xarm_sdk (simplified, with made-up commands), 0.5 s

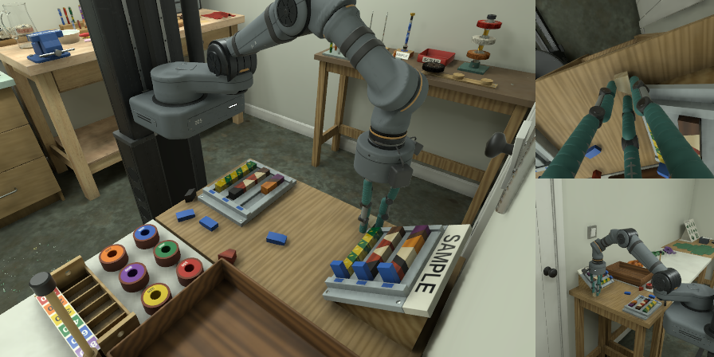R 656 13 28, 2 0 -100, 92 40 2, 26. Base. Camera 829 -522 531, -52 61 -59, 76 64 -1
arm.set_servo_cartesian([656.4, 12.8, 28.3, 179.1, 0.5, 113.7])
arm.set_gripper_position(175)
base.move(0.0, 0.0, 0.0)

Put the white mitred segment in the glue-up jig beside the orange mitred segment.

arm.set_servo_cartesian([630.3, 3.7, 66.1, 179.1, 0.5, 113.6])
arm.set_gripper_position(151)
base.move(0.0, -0.1, 0.0)
